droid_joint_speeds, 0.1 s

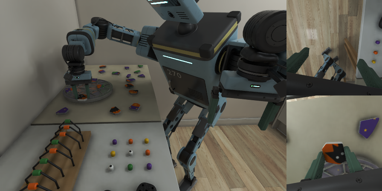R joints -34 139 59 94 107 -75 -13, 557 -254 69, -1 0 -100, 85 -52 -1, 44. L joints 122 73 -60 121 -73 115 -90, 392 363 201, 0 0 -100, 61 -79 0, 110. Torso joints 324. Base. Camera 773 445 439, -58 -66 -48, -76 65 1

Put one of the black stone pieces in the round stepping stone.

[0.25, -0.28, -0.21, 0.25, 0.01, 0.02, 1.86, 0.69, 0.02, 0.00, 0.01, -0.02, 0.01, 0.02, -0.01, 0.00, -0.010, 0.000, 0.000, 0.00]
